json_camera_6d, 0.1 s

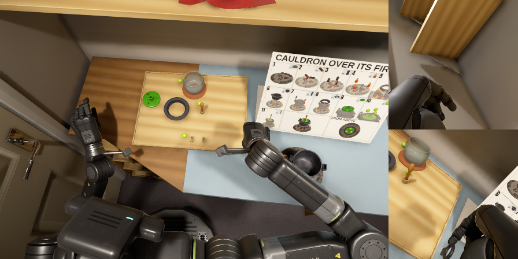R 169 42 841, 3 36 93, 9 -93 36, 13, tips 15 26 125, 15 63 126, 7 44 64, -10 42 57, -22 41 52. L -356 -81 883, -23 -78 58, 13 57 81, 22, tips 15 -21 124, 15 -72 125, 7 -43 74, -10 -40 66, -22 -39 60. Base. Camera 927, -4 -37 -93
{"right": {"position": [0.169, 0.042, 0.841], "rotation": [-0.996, -0.069, 0.064, 0.088, -0.929, 0.359], "gripper": 0.013, "thumb": [0.015, 0.026, 0.125], "index": [0.015, 0.063, 0.126], "middle": [0.007, 0.044, 0.064], "ring": [-0.010, 0.042, 0.057], "little": [-0.022, 0.041, 0.052]}, "left": {"position": [-0.356, -0.081, 0.883], "rotation": [0.964, -0.265, 0.035, 0.127, 0.572, 0.810], "gripper": 0.022, "thumb": [0.015, -0.021, 0.124], "index": [0.015, -0.072, 0.125], "middle": [0.007, -0.043, 0.074], "ring": [-0.010, -0.040, 0.066], "little": [-0.022, -0.039, 0.060]}, "base": [0.000, 0.000, 0.000]}

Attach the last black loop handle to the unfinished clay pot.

{"right": {"position": [0.220, 0.050, 0.819], "rotation": [-0.995, -0.072, 0.071, 0.093, -0.928, 0.362], "gripper": 0.000, "thumb": [0.016, 0.034, 0.123], "index": [0.016, 0.055, 0.124], "middle": [0.007, 0.044, 0.065], "ring": [-0.010, 0.042, 0.057], "little": [-0.021, 0.041, 0.052]}, "left": {"position": [-0.356, -0.081, 0.883], "rotation": [0.963, -0.266, 0.035, 0.129, 0.573, 0.809], "gripper": 0.022, "thumb": [0.015, -0.022, 0.124], "index": [0.015, -0.072, 0.125], "middle": [0.007, -0.043, 0.074], "ring": [-0.010, -0.040, 0.065], "little": [-0.021, -0.039, 0.059]}, "base": [0.000, 0.000, 0.000]}
